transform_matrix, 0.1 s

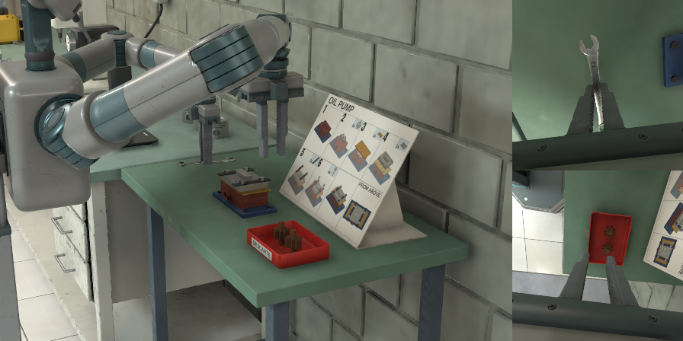R 480 -301 244, 0 0 -100, 100 0 0, 30. L 533 248 61, 0 -1 -100, -4 -100 1, 13. Camera -249 -1834 756, 39 87 -31, 91 -41 0
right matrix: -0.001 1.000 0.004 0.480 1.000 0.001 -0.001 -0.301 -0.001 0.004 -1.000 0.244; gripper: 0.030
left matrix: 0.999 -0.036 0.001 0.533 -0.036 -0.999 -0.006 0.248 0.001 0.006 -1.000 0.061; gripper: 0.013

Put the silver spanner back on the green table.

left matrix: 1.000 0.015 0.007 0.549 0.015 -1.000 0.006 0.289 0.007 -0.006 -1.000 0.033; gripper: 0.000
